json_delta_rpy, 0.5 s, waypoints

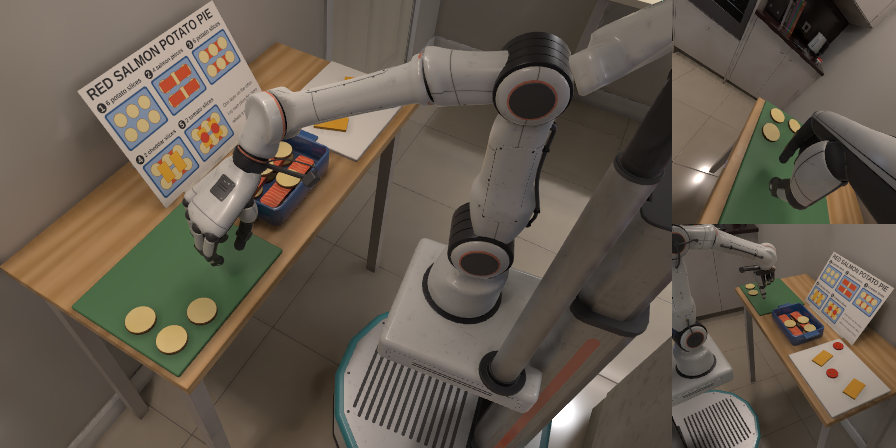R 506 191 77, 9 -3 -100, 35 94 1, 15, tips 22 40 177, 22 92 178, 9 62 105, -14 57 93, -31 55 84. Base. Camera 97 678 909, 23 -59 -77, -92 -39 3

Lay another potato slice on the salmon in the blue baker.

{"arm": {"position": {"x": -20.7, "y": 117.9, "z": -22.7}, "rotation": {"roll": 2.1, "pitch": 4.9, "yaw": 12.8}, "thumb": {"thumb_x": -0.1, "thumb_y": -0.1, "thumb_z": -0.5}, "index": {"index_x": -0.3, "index_y": -0.2, "index_z": -0.1}, "middle": {"middle_x": -0.4, "middle_y": 0.2, "middle_z": -0.1}, "ring": {"ring_x": -0.1, "ring_y": 0.0, "ring_z": 0.3}, "little": {"little_x": 0.4, "little_y": 0.0, "little_z": 0.3}}, "base": {"forward": -0.1, "left": 0.2, "turn_left": 0.0}}
